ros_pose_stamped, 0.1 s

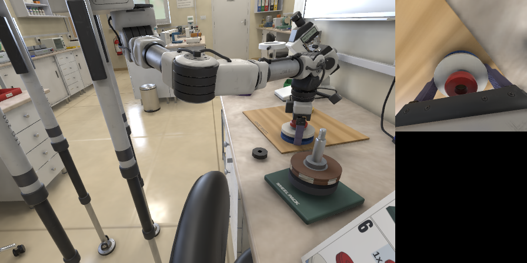R 669 -295 783, 0 0 -100, -64 -76 0, 99. Base. Camera 176 -765 1140, 26 84 -47, 94 -34 -8
pose: {position: {x: 0.6688, y: -0.2952, z: 0.7825}, orientation: {x: 0.939, y: -0.343, z: 0.002, w: 0.001}}
gripper: {position: 0.0988}
base: {forward: 0.0000, left: 0.0000, turn_left: 0.000}

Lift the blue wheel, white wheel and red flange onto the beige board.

pose: {position: {x: 0.6687, y: -0.2952, z: 0.7825}, orientation: {x: 0.939, y: -0.343, z: 0.001, w: 0.002}}
gripper: {position: 0.1098}
